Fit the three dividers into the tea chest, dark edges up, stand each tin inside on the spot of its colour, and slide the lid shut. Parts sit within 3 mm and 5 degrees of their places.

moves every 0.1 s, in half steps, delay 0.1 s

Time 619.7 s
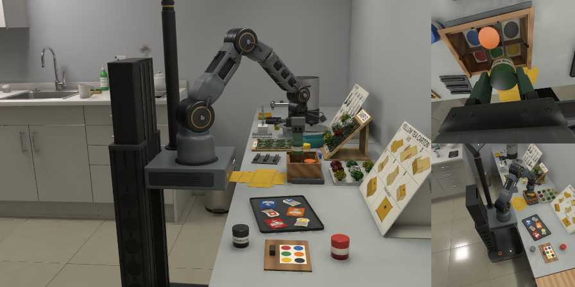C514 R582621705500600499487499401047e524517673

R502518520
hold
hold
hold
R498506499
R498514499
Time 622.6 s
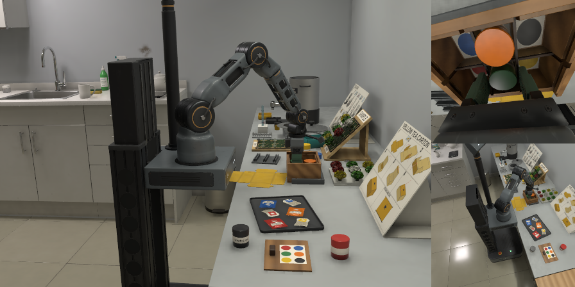C514 R582642709499600500487500401056e533528680

R475448436499514502500
R464468414499516502500
R460486403500516500500
R459496398500516500500
R459500398500516500500
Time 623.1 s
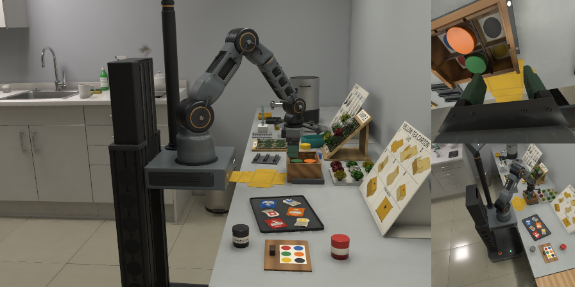C514 R575630691499600500476500403071e524516669

R456502398497516500500
R456500398497516500500
R459500398499514502500
R459500398500514500500
R458502396500516500500
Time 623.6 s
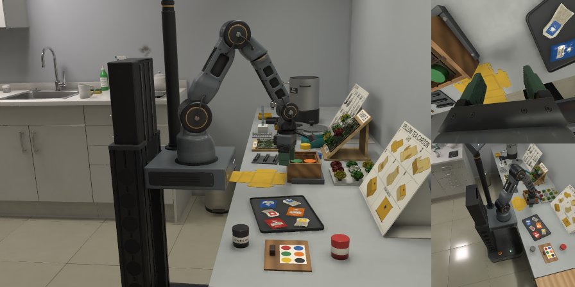C514 R564630663499600500462500408071e518509656

R458500396497516500500
R459500395497516500500
R459502398499514502500
R458502396499514502500
R456500398498516499500
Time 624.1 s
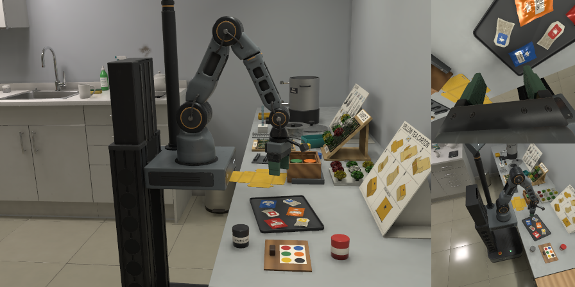C514 R553630635500600501449500414071e512507644

R452500400498516499500
R451500399497514500500
R450500400499514502500
R448500402499516502500
R447502400499516502500
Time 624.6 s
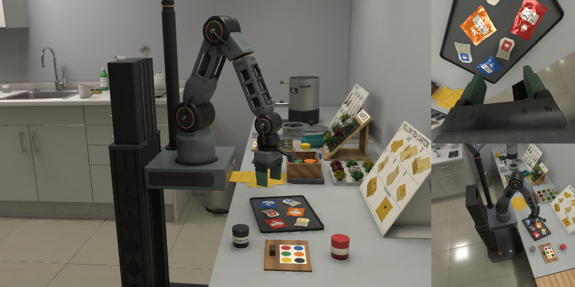C514 R541630608500600501437501422071e506506632

R445502402499514502500
R445500402497514500500
R445500402497516500500
R447500400499516502500
R445504402499516502500
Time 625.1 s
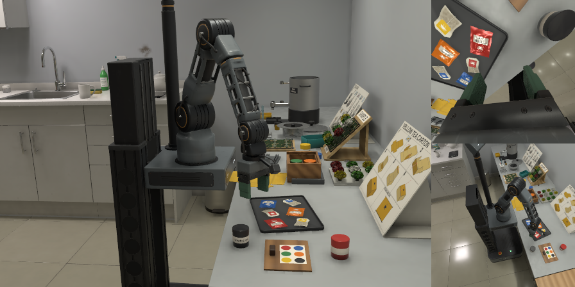C514 R527630582501600500426501432071e501509620

R450510409499516502500
R456518418499516502500
R468526441499512502500
R482528465500508500500
R494520485
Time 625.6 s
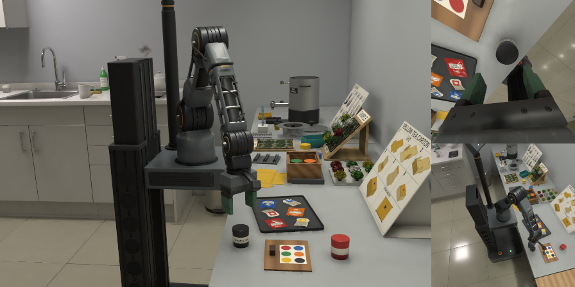C514 R515633560500600501418500443071e497515607

hold
R500500500497500500500
hold
hold
R498514499500500500495
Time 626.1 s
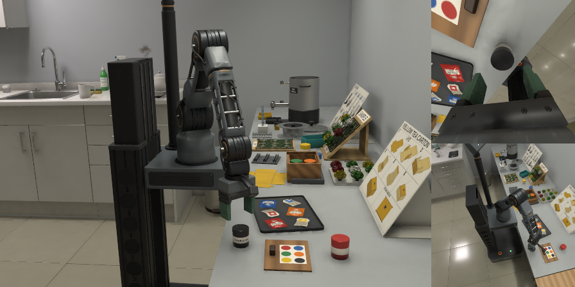C514 R514636558500600500417500445071e497517605

R498528499
R498538499
R499540502
R499528502
R500512500
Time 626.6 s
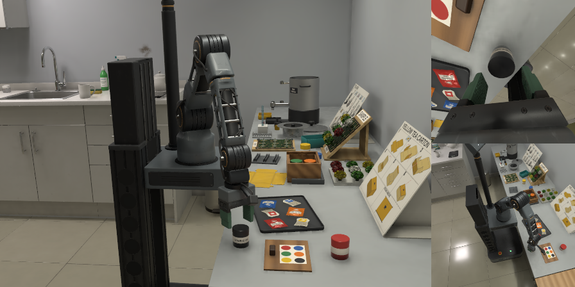C514 R513643558500600500417500445066e498521600

R500504500
hold
hold
R500498500500500500470
hold
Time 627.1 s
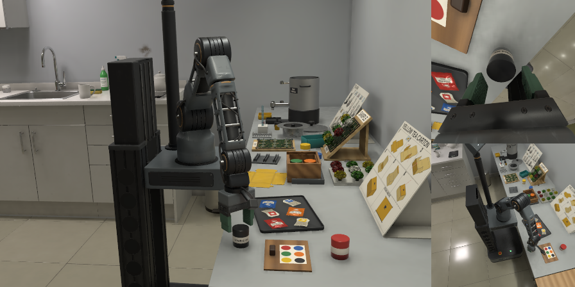C514 R513645558500600500417500445066e499522599

R500500500
hold
hold
hold
hold
